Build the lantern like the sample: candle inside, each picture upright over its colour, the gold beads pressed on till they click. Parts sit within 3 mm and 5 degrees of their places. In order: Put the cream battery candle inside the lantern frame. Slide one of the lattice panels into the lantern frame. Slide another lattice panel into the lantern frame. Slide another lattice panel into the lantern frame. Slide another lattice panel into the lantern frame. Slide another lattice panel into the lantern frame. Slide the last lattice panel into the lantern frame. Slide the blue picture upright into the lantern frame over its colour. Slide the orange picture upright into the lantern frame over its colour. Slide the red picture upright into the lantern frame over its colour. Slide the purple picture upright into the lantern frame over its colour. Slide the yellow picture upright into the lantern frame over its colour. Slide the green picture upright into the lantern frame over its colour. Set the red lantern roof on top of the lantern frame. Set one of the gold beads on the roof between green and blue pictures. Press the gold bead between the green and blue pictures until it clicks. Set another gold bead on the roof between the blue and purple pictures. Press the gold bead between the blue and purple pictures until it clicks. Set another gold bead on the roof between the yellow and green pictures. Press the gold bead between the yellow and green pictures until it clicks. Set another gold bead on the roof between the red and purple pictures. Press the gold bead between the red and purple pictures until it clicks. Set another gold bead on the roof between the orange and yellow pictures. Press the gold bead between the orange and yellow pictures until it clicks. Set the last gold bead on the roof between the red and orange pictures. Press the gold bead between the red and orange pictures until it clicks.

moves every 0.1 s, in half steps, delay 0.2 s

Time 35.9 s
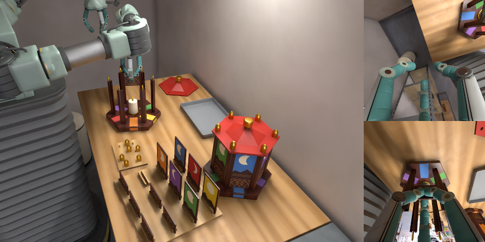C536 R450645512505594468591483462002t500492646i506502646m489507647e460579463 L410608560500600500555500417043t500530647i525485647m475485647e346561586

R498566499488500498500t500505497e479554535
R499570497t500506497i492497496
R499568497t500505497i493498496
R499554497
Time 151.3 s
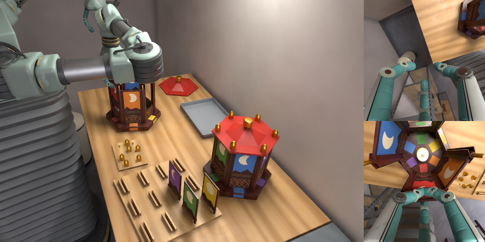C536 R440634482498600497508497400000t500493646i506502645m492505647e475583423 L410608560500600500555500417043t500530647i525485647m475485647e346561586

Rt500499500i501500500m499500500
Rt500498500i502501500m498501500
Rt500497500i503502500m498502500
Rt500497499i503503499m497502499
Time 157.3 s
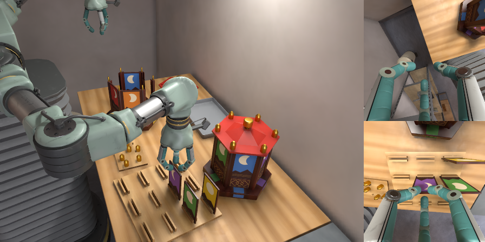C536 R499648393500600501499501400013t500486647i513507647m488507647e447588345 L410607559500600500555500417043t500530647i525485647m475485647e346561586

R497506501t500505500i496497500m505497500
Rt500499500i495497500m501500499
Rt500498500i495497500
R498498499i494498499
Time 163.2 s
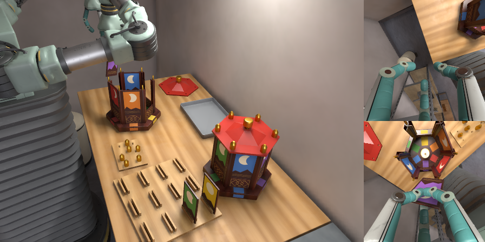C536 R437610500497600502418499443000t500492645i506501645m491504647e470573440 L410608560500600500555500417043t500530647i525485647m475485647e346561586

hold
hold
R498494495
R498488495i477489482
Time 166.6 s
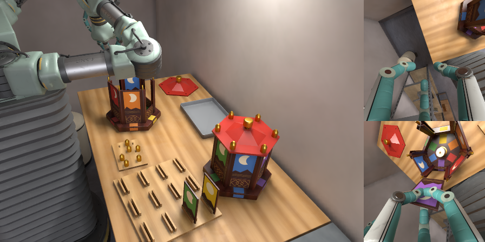C536 R437609499510593536420529448000t500493645i506501645m491504647e474582430 L410608560500600500555500417043t500530647i525485647m475485647e346561586

R499520497
R499520497
hold
hold
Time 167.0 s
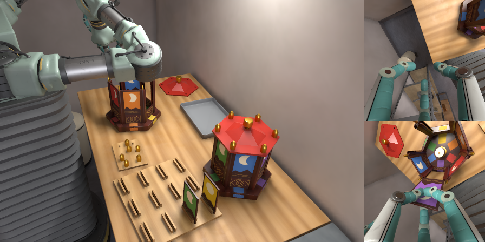C536 R437613498510593536420529448000t500493645i506501645m491504647e474585430 L410608560500600500555500417043t500530647i525485647m475485647e346561586

hold
hold
R499510497
R499526497
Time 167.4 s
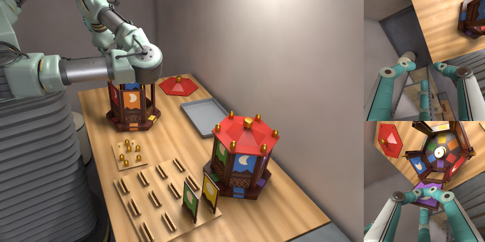C536 R437614498510593536420529448000t500493645i506501645m491504647e475585429 L410608560500600500555500417043t500530647i525485647m475485647e346561586

R499550497
R499568497
R499582497
R499588497
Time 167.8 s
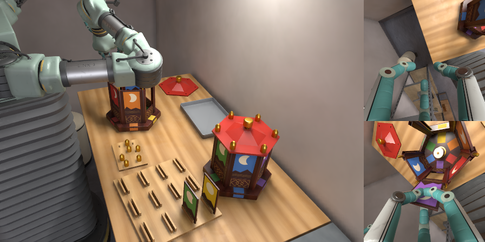C536 R437621498510593536420529448000t500493645i506501645m491504647e475590429 L410608560500600500555500417043t500530647i525485647m475485647e346561586

R499584497
R499576497
R497556497
R497538497t500515491i482491487m522488485
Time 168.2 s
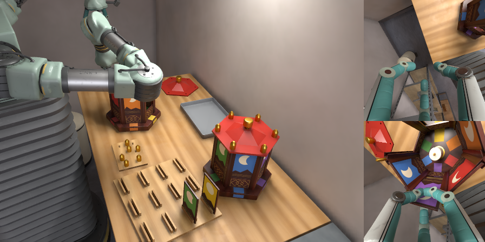C536 R437635498510593536420529448000t500493645i506501645m491504647e474600426 L410608560500600500555500417043t500530647i525485647m475485647e346561586

R497522497t500505497i493497496m508496496
R495520496500500500500t500499500i501501500m499500500
Rt500498500i502502500m498501500
Rt500498500i503503500m497501500
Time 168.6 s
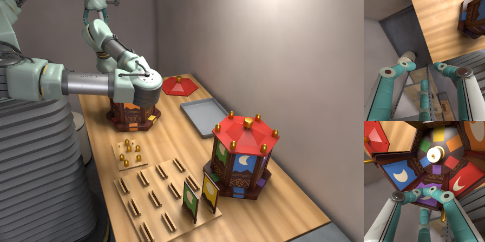C536 R437639499509593535420528446002t500490646i506500645m491506647e474603426 L410608560500600500555500417043t500530647i525485647m475485647e346561586

Rt500498499i503504499m496501499
Rt500496500i506508501m496502500
Ri508510501m497502499
Rt500497501i509511503m499501500
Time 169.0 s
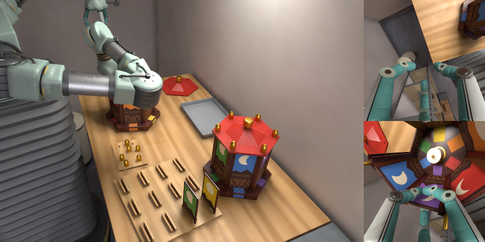C536 R437640499510593536421529447009t500487646i509500644m487507647e474604426 L410608560500600500555500417043t500530647i525485647m475485647e346561586

Ri508511503
Rt500499500i506510502
Ri504509502
hold
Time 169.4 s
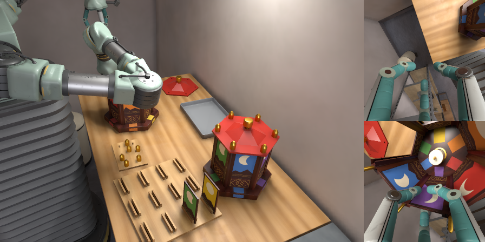C536 R437640499510593536421529447019t500484647i516509646m485509647e474604426 L410608560500600500555500417043t500530647i525485647m475485647e346561586

Ri501506501
hold
Ri500503500
Ri499502500m502498499
Ri499501500
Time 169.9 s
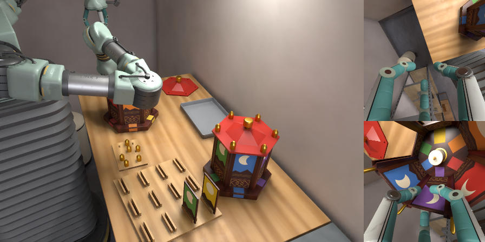C536 R437640499510593536421529447021t500484646i517512647m485509647e474604426 L410608560500600500555500417043t500530647i525485647m475485647e346561586

Ri498501500
Ri498500500
Ri498500500m502497499
R499496497i498499500
R499486497m503497499
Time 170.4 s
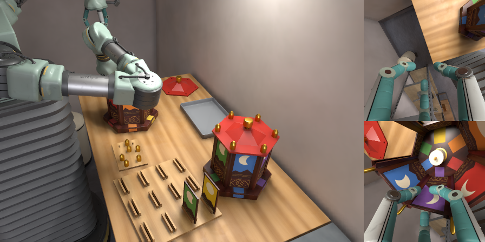C536 R437641498510593536420529447019t500484646i515511647m485509647e474604425 L410608560500600500555500417043t500530647i525485647m475485647e346561586

R499470497
R501440498i499499500
R501412498m503498498
R509402488499506502500i500498499
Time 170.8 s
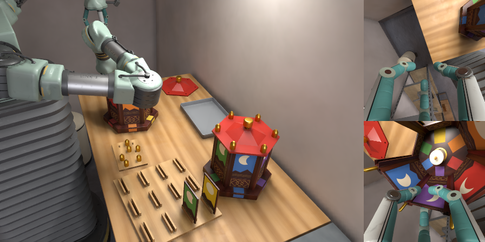C536 R437635498510593536420529447018t500484646i514510647m485508647e474602426 L410608560500600500555500417043t500530647i525485647m475485647e346561586

R516410474499512504500
R538436442498528512500i501499500m500501500e510476442
R562462412498544518500m499501501
R585484384496558524500
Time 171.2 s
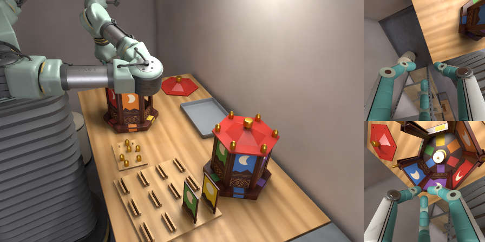C536 R439623495510593535417527452015t500484646i514508646m487507645e475592424 L410608560500600500555500417043t500530647i525485647m475485647e346561586

R595494367495566526500m499501501
R600498360493570525500
R601500358494572523500
R600500360492572523500
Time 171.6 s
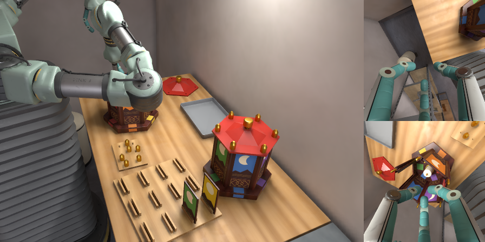C536 R456621472508595529401512488017t500484646i515508647m486508647e476594400 L410607559500600500555500417043t500530647i525485647m475485647e346561586

R600500360492572521500
R600500360491574520500
R600500360491574518500
R600498360489574517500
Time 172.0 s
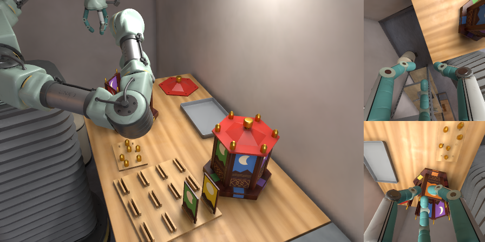C536 R473622450506597522404500529017t500484646i515508647m486508647e469594376 L410607559500600500555500417043t500530647i525485647m475485647e346561586

R600498360490574516500
R602498360490574516500
R602500360489574513500
R599500362490574511500
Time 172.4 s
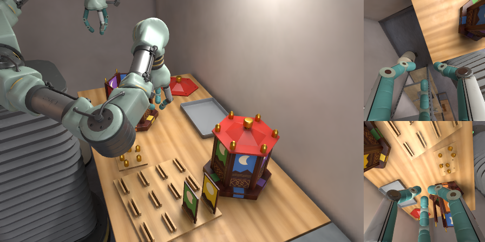C536 R487622429504599515421494561017t500484646i515508647m486508647e461592361 L410607559500600500555500417043t500530647i525485647m475485647e346561586

R599500362488576510500
R599498362488576509500
R599500362488576509500e498476499
R595512367487572506500e505476508 Le504494501
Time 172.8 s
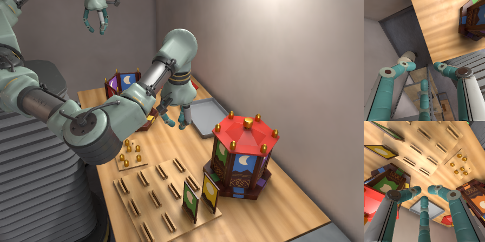C536 R504622406502600508454494589017t500484646i515508647m486508647e457589355 L410607559500600500555500417043t500530647i525485647m475485647e346561586

R589528377488568504500e513484517
R570554400489554502500
R552572427491540501500
R530570460494522500500
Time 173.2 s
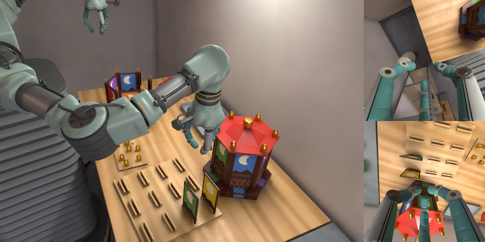C536 R520628384499600501494499600017t500484646i515508647m486508647e458587356 L410608559500600500555500417043t500530647i525485647m475485647e346561586

R513558481
R502536494
R497518501
hold
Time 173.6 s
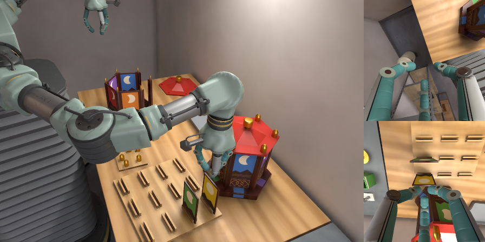C536 R524637380499600499501501600017t500484646i515508647m486508647e458590357 L410607559500600500555500417043t500530647i525485647m475485647e346561586

hold
R497498501
hold
hold
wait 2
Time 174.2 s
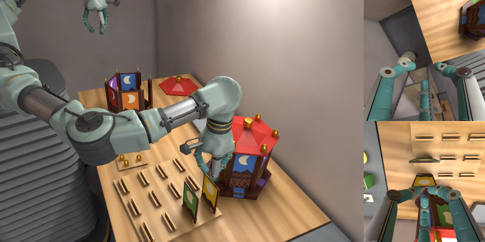C536 R524638380500600499501501600017t500484646i515508647m486508647e458591357 L410607559500600500555500417043t500530647i525485647m475485647e346561586

R494496504
hold
R494496504
hold
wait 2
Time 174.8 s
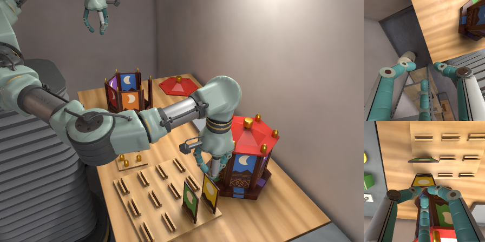C536 R523638381500600499501501600017t500484646i515508647m486508647e458591356 L410607559500600500555500417043t500530647i525485647m475485647e346561586

R498510499
R499524497501500498500
R499544497
R499556497503500499500t500504500i496498500m504498500
R498556499i495497500m504497500
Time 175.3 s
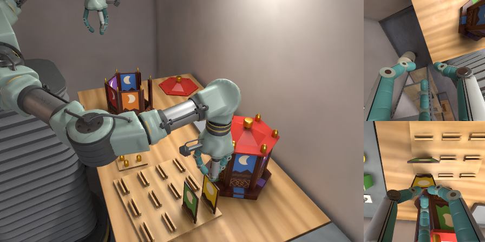C536 R523642380500600499501501600017t500484646i515508647m486508647e458592356 L410607559500600500555500417043t500530647i525485647m475485647e346561586

R498546499t500505500m505497500
R497526501t500505500i495497500m505497500
Rt500502500i495497499m501500499
Rt500499500i494497499m500500499
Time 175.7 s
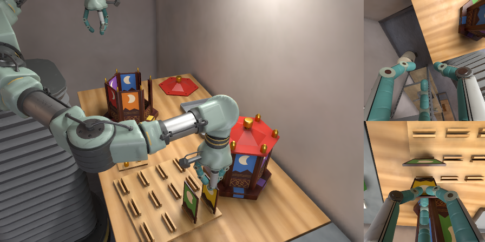C536 R524650380500600500501500600007t500489647i510505647m490506647e457595356 L410607559500600500555500417043t500530647i525485647m475485647e346561586

Rt500501499i498499499m503498498
Rt500509496i490495494m514492493
Rt500517491i481490485m523487485
R496490501t500521487i474487479m528484479
R496478501t500519488i476488481
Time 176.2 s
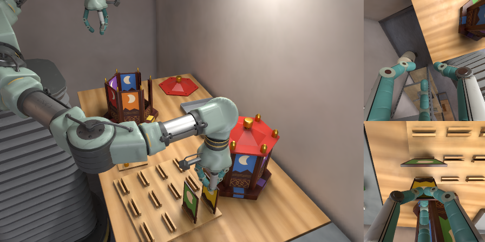C536 R524651380500600500501500600001t500492646i506502646m491505647e457596356 L410607559500600500555500417043t500530647i525485647m475485647e346561586

R496450501
R495420502500498500500t500518489
R491386512500492500500
R483360528500484500500
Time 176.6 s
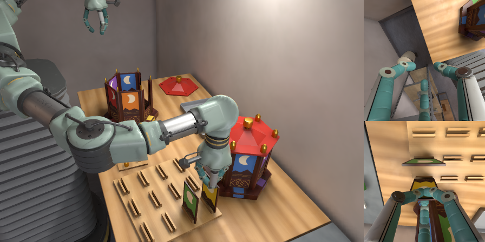C536 R524645380500600500501500600000t500492645i506501645m492505646e457594356 L410607559500600500555500417043t500530647i525485647m475485647e346561586

R474348548500472500500
R466348564500462500500
R459352577500456500500e517420534
R455354582500452500500e512402536
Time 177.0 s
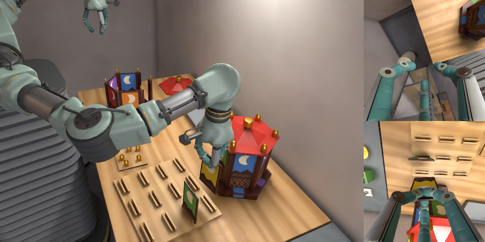C536 R521625385500600501491499600000t500492645i506501645m492505646e459585358 L410607559500600500555500417043t500530647i525485647m475485647e346561586

R451368587500448500500e506396536
R449396592500444500500e505408538
R444432601500440500500e504428536
R440464612499432502500e506450536
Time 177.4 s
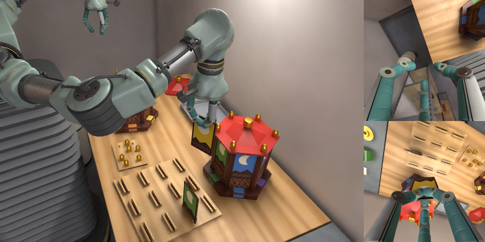C536 R514601400500600501460499592000t500492645i506501645m492505646e460570363 L410607559500600500555500417043t500530647i525485647m475485647e346561586

R434484623501426503500e514466543
R431494630501422503500
R431496632502420501500
R430496634502420501500
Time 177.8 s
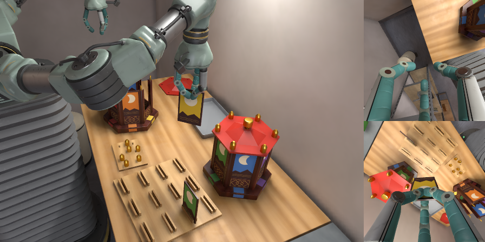C536 R505597417499600500432499573000t500492645i506501645m492505646e461563369 L410607559500600500555500417043t500530647i525485647m475485647e346561586

R430496634504420501500
R428498633504420501500
R429498632504420501500
R429498632504420501500
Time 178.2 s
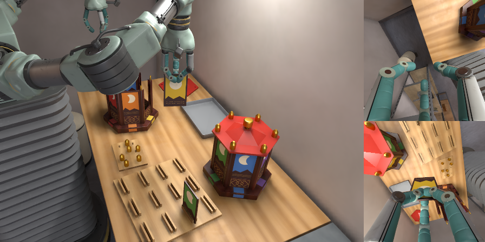C536 R493597441499600501405498530000t500492645i506501645m492505646e466560380 L410607559500600500555500417043t500530647i525485647m475485647e346561586

R431496632504422501500
R431498632502420501500
R431498630502422501500
R433498625502424501500
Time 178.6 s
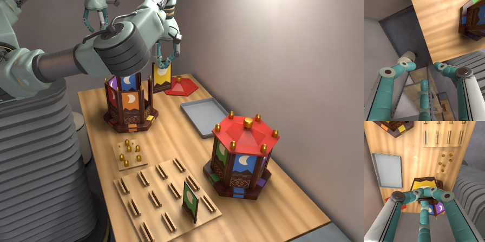C536 R482597463498600501401498485000t500492645i506501645m492505646e469557396 L410608559500600500555500417043t500530647i525485647m475485647e346561586

R441504609504434501500
R454516585504448501500
R469528555504466501500
R483534528502482501500
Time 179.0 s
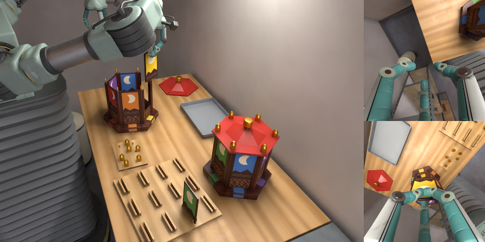C536 R473598482497600501414498449000t500492645i506501645m492505646e470555413 L410608560500600500555500417043t500530647i525485647m475485647e346561586

R492530510
R497520501
R499512497
hold
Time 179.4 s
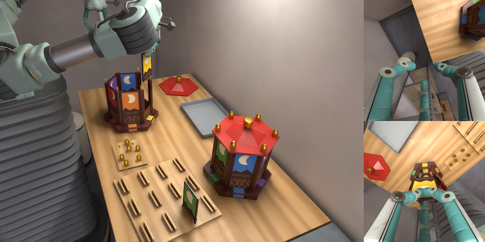C536 R471603486496600501419498442000t500492645i506501645m492505646e471559416 L410608559500600500555500417043t500530647i525485647m475485647e346561586

hold
hold
hold
hold
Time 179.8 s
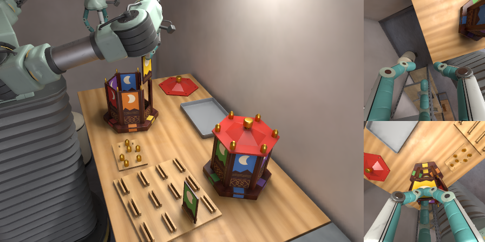C536 R471604486496600501419498442000t500492645i506501645m492505646e471559416 L410608559500600500555500417043t500530647i525485647m475485647e346561586

hold
R499498496
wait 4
R493500495501496498500
R489502494501494498500
R488508493501492498500
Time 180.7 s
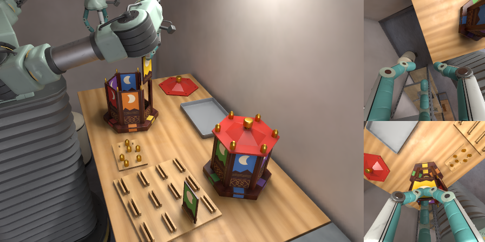C536 R471604486496600501419498442000t500492645i506501645m492505646e471559416 L410608559500600500555500417043t500530647i525485647m475485647e346561586

R488512493500494500500
R491518495
R495522496
R497522497
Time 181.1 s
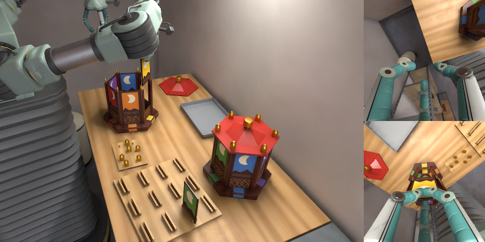C536 R469607485497600501421498439000t500492645i506501645m492505646e472560415 L410608559500600500555500417043t500530647i525485647m475485647e346561586

R499522497
hold
hold
hold
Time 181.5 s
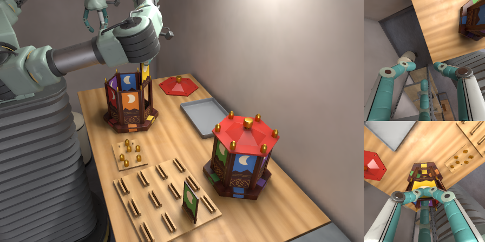C536 R469610485497600501421498439000t500492645i506501645m492505646e472563414 L410608559500600500555500417043t500530647i525485647m475485647e346561586

hold
R498510499
R498526499
R498548499
R499568497
